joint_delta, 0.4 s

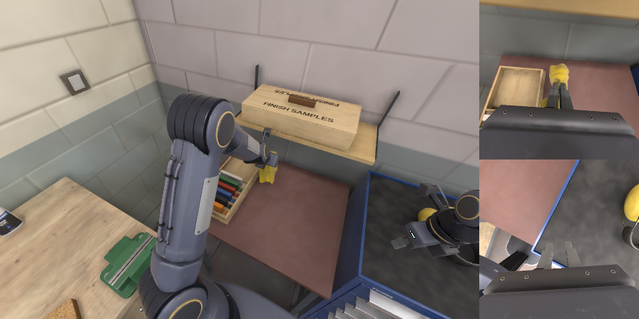R joints 14 13 17 107 -23 54 -21, 439 -235 252, 14 10 -99, 57 -82 0, 24. L joints -19 38 -26 102 18 -2 -23, 625 216 191, 70 -1 -72, -1 -100 1, 3. Torso joints 579. Base. Camera 45 38 775, 62 34 -70, 48 -88 0

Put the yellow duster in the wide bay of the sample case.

L703488633416429538450497 B500500500
